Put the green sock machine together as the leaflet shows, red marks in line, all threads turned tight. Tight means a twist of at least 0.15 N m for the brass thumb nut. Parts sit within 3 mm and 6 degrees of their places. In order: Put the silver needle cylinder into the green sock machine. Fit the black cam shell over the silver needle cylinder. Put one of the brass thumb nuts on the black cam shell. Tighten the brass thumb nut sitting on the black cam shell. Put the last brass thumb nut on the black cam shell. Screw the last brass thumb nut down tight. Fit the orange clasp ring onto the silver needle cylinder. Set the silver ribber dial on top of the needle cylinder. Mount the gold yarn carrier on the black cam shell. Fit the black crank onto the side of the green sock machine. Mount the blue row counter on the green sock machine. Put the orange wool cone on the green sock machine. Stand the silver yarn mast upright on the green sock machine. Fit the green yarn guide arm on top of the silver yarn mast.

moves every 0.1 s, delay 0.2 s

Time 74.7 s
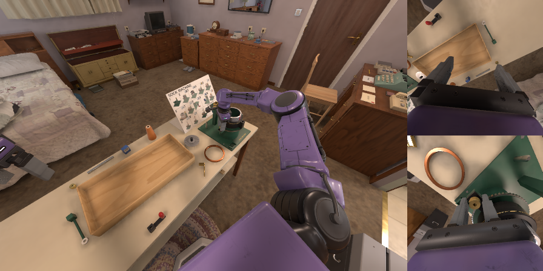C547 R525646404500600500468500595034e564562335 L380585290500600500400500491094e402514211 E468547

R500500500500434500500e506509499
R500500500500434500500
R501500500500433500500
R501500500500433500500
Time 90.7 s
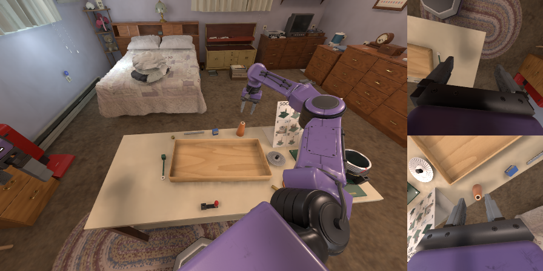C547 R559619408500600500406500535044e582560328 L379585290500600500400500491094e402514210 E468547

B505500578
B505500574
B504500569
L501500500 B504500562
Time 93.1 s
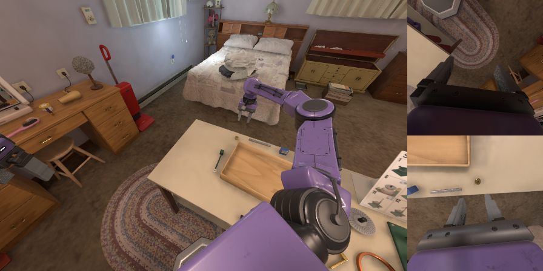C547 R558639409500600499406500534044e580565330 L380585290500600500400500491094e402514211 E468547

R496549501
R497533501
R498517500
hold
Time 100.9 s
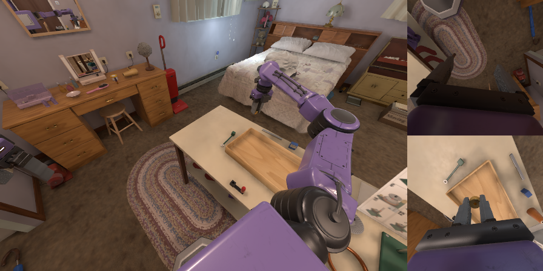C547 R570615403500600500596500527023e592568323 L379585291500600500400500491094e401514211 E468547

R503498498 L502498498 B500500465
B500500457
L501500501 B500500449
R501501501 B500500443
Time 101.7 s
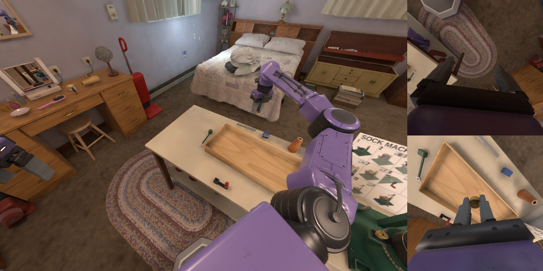C547 R570615403500600500596500527023e592568322 L380585291500600500400500491094e402514211 E468547

R501500499500501500500 B500499418
B500499415
B500499412
B500499411
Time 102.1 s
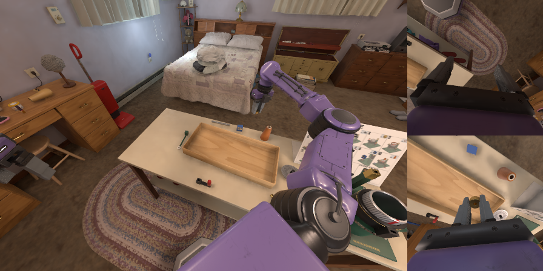C547 R570615403500600500596500527023e592568322 L380585291500600500400500491094e402514211 E468547

B500499410
B500499411
L500500500 B499499411
B499499413
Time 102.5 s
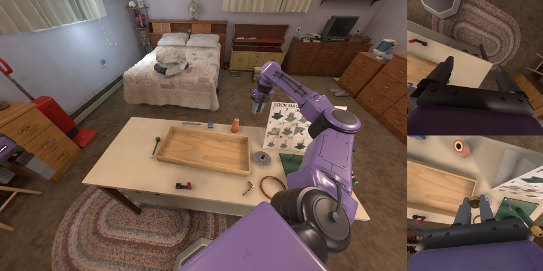C547 R571616403500600500596500526023e592568322 L380585291500600500400500491094e402514211 E468547

B500499415
B500499418
B500499422
R499499500 L499500499 B499499427
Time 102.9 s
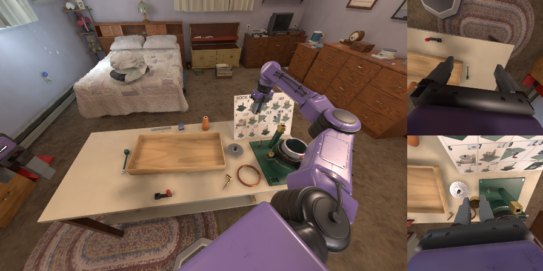C547 R571615403500600500596500526023e592568322 L380585291500600500400500491094e402514212 E468547

B499499432
B499499438
R499499499 B500499444
B500499451
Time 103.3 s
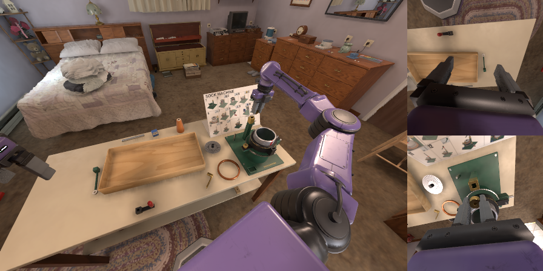C547 R570615403500600500596500526023e594568320 L380585291500600500400500491094e402514213 E468547

B500499459
R498499500 L499500499 B499499466
L499500498 B499499474
B499499481
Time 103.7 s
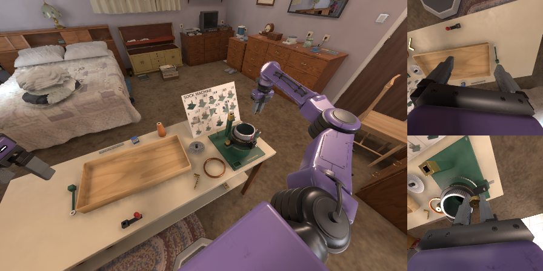C547 R570616403500600500596500526023e592568322 L380585291500600500400500491094e402514211 E468547

R499499500 B500499489
R498500501500499499500 L499500499
hold
hold
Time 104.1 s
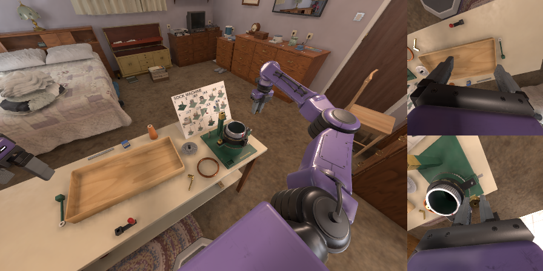C547 R570615403500600500596500526023e592568322 L380585291500600500400500491094e402514211 E468547

hold
hold
hold
hold
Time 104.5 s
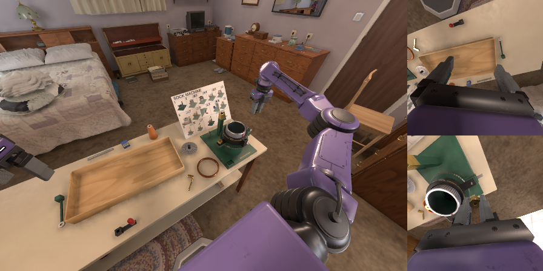C547 R570615403501600500596499527023e592568323 L380585290500600500400500491094e402514211 E468547

hold
R498507500 B500500500
R497516500
R494533501
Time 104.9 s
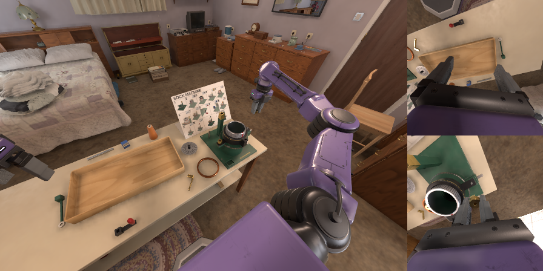C547 R570615403500600500596500527023e592568323 L380585290500600500400500491094e402514211 E468547

R492545502500499500500
R492550502
R493545502
R496534501
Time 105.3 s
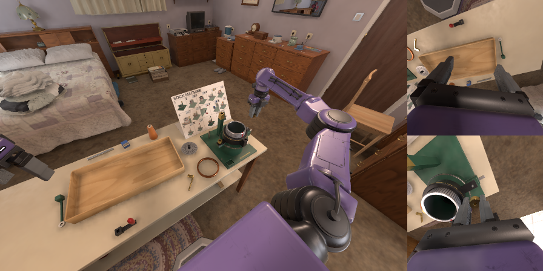C547 R568624404501600500596499528023e591569323 L380585290500600500400500491094e402514211 E468547

R498522500501500501500
R500511500
hold
hold
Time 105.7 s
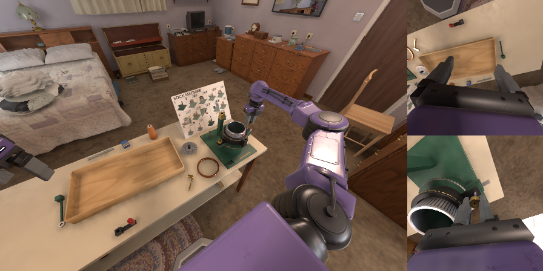C547 R566638404500600500596500528023e590572324 L380585290500600500400500491094e402514211 E468547

hold
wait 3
R500504500
R500509500
R500515500
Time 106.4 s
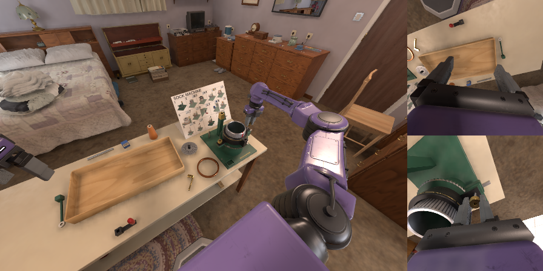C547 R566639404500600500596500528023e590572324 L380585290500600500400500491094e402514211 E468547

R499517500
R499515500
R499512499
R500507500
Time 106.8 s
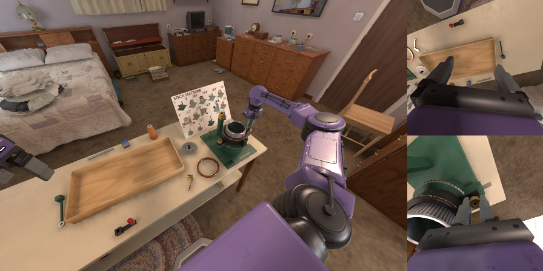C547 R566644404500600500596500528023e589573325 L380585290500600500400500491094e402514211 E468547

hold
hold
hold
hold
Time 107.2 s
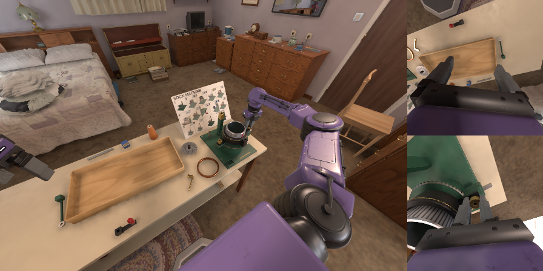C547 R566646405500600500596500528023e589574326 L380585291500600500400500491094e402514211 E468547

R499502500499521500500
R500502500499543500500
R500502500500560500500e501500500
R500502500500565500500
R499502500500566500500
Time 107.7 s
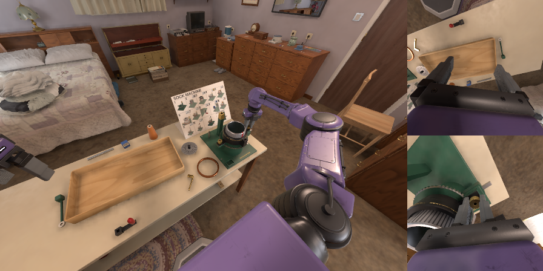C547 R566646405500600500600500509023e588573326 L380585291500600500400500491094e402514211 E468547

R499502500500567501500
R499502500500567501500
R499502500500567501500
R499502500500567500500e501500500
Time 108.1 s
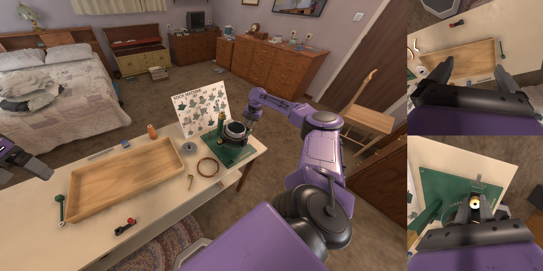C547 R566645405500600500578500438023e588572326 L380585291500600500400500491094e402514211 E468547

R499502500500567500500
R499502500500566500500
R500502500500566501500
R500502500500566501500
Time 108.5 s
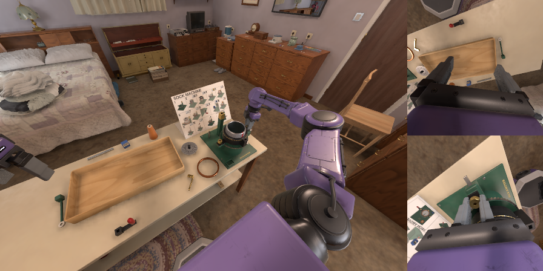C547 R566646405500600500511500401023e588572326 L380585291500600500400500491094e402514211 E468547

R499502500500567500500
R500502500500567500500e500499500
R499502500500567500500
R500502499500567500500
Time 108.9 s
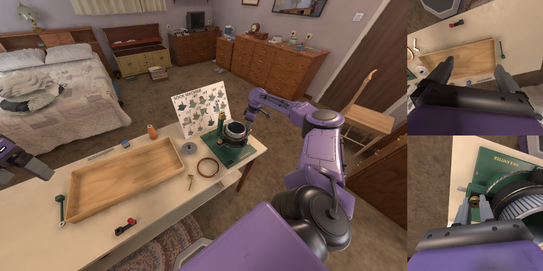C547 R567646405500600500439500421023e588571326 L380585290500600500400500491094e402514211 E468547

R499502499500567500500
R499502499500566501500
R499502499500566501500
R499502499500566501500e499498502
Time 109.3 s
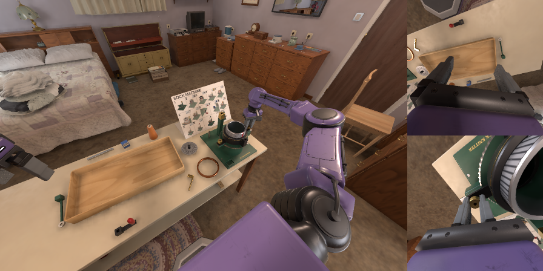C547 R566646405500600501401500487023e588570326 L380585290500600500400500491094e402514211 E468547

R499502499500567501500
R499502499500567501500
R499502499500567501500e499499502
R499502499500566500500
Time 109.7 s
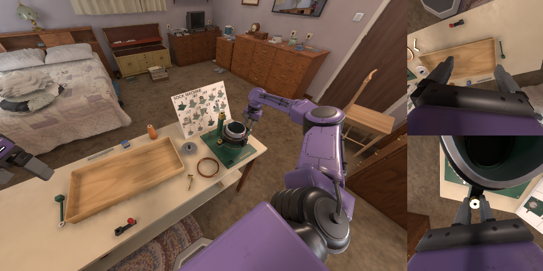C547 R567646405500600501420500560023e587568326 L380585290500600500400500491094e402514211 E468547

R499501499500566500500
R499501499500566501500
R499501500500563501500
R499501500500545500500e499499500
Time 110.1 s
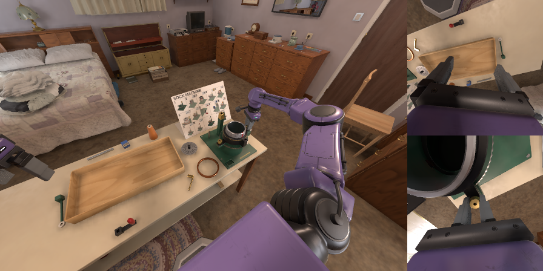C547 R566646404501600500486500599023e586567326 L380585290500600500400500491094e402514211 E468547

R499501500500525500500
hold
hold
hold
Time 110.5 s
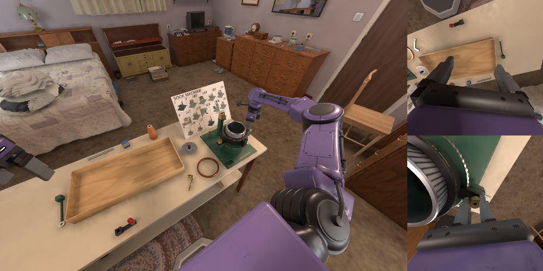C547 R566646405500600500542500591023e586566327 L380585290500600500400500491094e402514211 E468547

R499501500500500500511
hold
R500501500
hold
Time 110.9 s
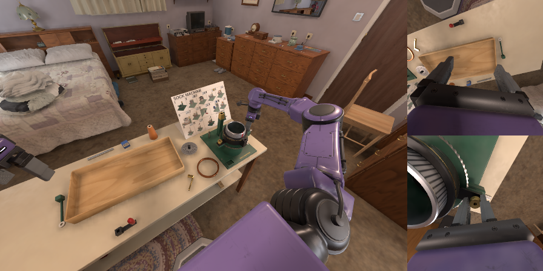C547 R566646404500600500544500590034e586567327 L380585290500600500400500491094e402514211 E468547

R501500499500496500500
R500500500500478500500
R500500500500457500500
R500500501500441500500
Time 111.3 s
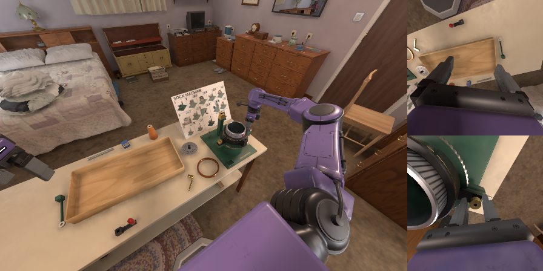C547 R566647404500600500543500590034e586567327 L380585290500600500400500491094e402514211 E468547

R500500500500435500500
R500499500500434500500
R500500499500434500500e503507500
R500500500500434500500
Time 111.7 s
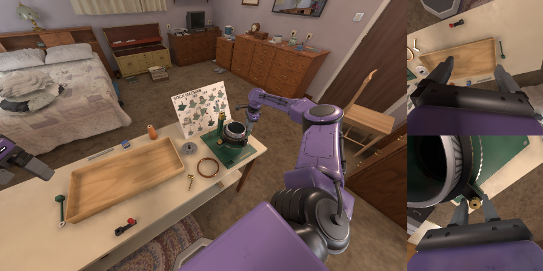C547 R566647405500600500486500599034e586567326 L380585290500600500400500491094e402514211 E468547

R500500500500434500500
R500499500500434500500
R500500500500434500500
R500500500500434500500
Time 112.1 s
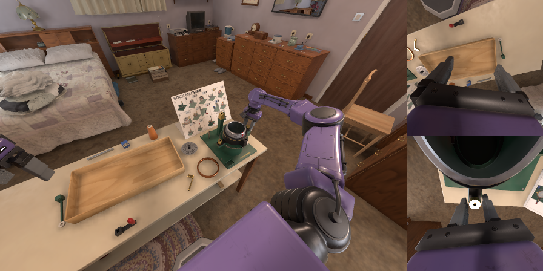C547 R566646405500600501421500561034e587569326 L380585290500600500400500491094e402514211 E468547

R500500500500433500500e502506499
R500500500500433500500
R500500499500433500500
R500500500500434500500
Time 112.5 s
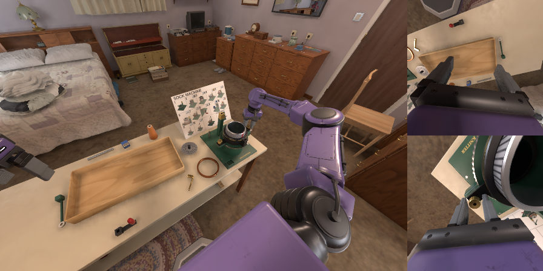C547 R566646405500600500401500487034e587570326 L380585290500600500400500491094e402514211 E468547

R500500500500434500500
R500500500500434500500
R500500500500434500500
R500500499500434500500e503505498
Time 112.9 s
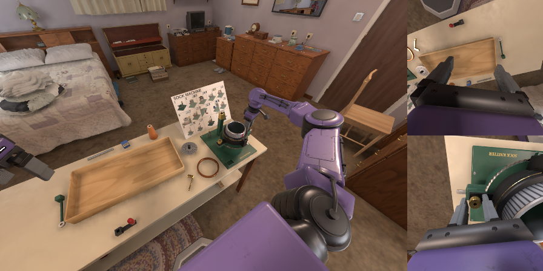C547 R566646405499600500439500420034e588571326 L380585290500600500400500491094e402514211 E468547

R500500500501434500500
R500500500501433500500
R500499500501433500500
R500499500500433500500
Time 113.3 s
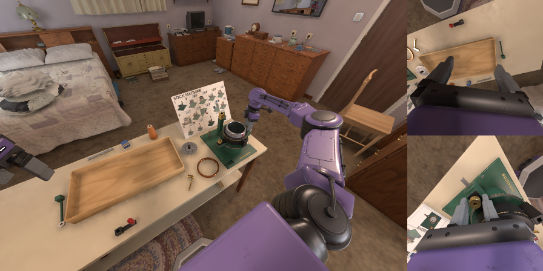C547 R566646404499600499513500401034e588572326 L380585290500600500400500491094e402514211 E468547

R500499500500434500500
R500500500500434500500
R500500500500434500500
R500500499500434500500e502505499 Le500500499
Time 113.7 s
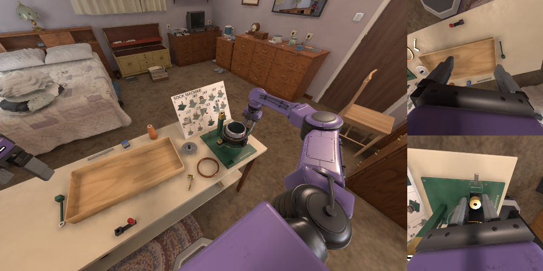C547 R566646404500600500580500440034e588573326 L380585290500600500400500491094e402514211 E468547

R500500500500437500500
R500500500500455500500
R500500500
hold
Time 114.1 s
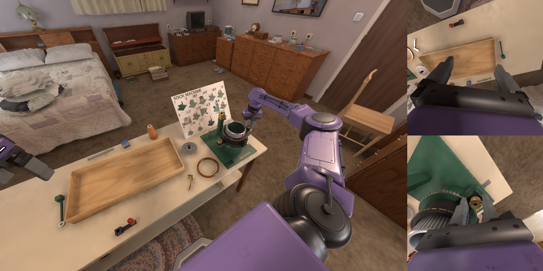C547 R566646404500600499599500513034e588574325 L380585290500600500400500491094e402514211 E468547

R500500499500499500466
R500500500
hold
hold
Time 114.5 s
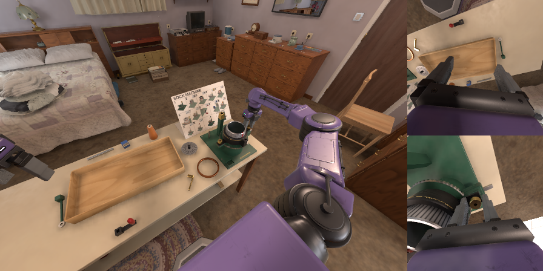C547 R566646404500600499594500533029e588574325 L380585290500600500400500491094e402514211 E468547

R499500500501504500500
R499500500501522500500
R499500500500543500500
R500500500500559500500
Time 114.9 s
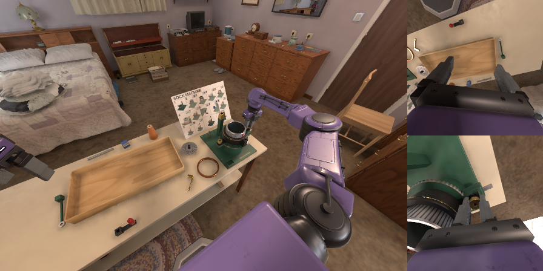C547 R566646404500600500595500531023e588574326 L380585290500600500400500491094e402514211 E468547

R499500500500565500500
R499500500500566500500
R499500500500566500500e501500500
R499500500500566500500
